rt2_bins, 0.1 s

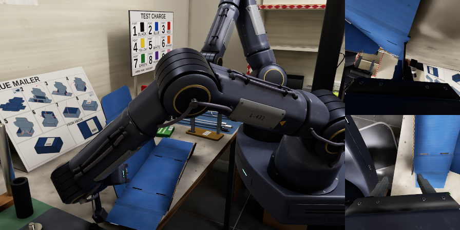R 274 -123 112, -1 0 -100, 98 -19 0, 75. L 526 78 58, -27 -87 -42, 95 -18 -25, 3. Base. Camera 381 771 469, 1 -95 -33, -100 -1 1

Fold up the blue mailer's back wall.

0 127 124 124 128 128 128 70 127 130 125 120 110 128 252 128 128 128
